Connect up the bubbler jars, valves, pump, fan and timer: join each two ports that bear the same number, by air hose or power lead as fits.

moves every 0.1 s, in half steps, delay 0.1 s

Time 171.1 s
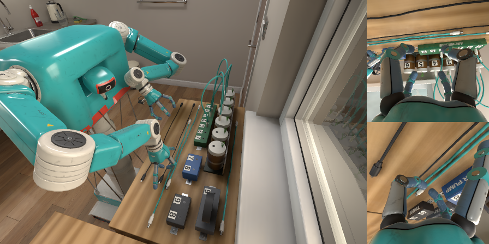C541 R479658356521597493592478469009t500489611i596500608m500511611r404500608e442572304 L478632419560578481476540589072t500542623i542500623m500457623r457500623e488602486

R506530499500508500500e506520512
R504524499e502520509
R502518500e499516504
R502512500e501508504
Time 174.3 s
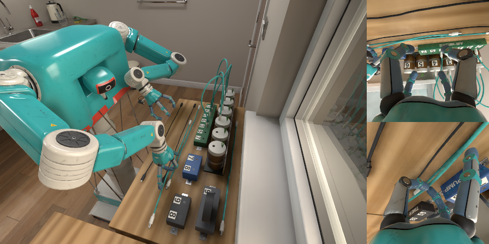C541 R482657355521597492591478465000t500494612i583500618m500506613r417500618e442570304 L478632419560578481476540589072t500542623i542500623m500457623r457500623e488601486

Ri498500501r504500502
Ri497500501
Rr503500501
Ri497500501r503500501
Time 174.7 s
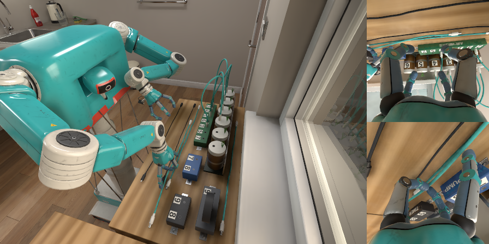C541 R482657355521597492591478465000t500494612i579500620m500506613r422500621e442570304 L478632419560578481476540589072t500542623i542500623m500457623r457500623e488601486

Ri497500501
hold
hold
hold
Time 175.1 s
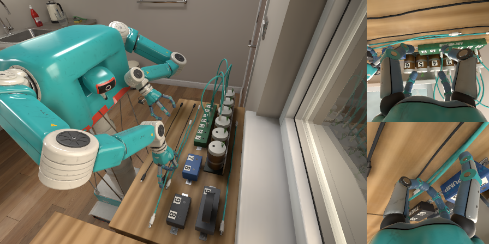C541 R482657355521597492591478465000t500494612i576500621m500506613r425500622e442570304 L478632419560578481476540589072t500542623i542500623m500457623r457500623e488601486

hold
R498490500
R498482500
R500472500
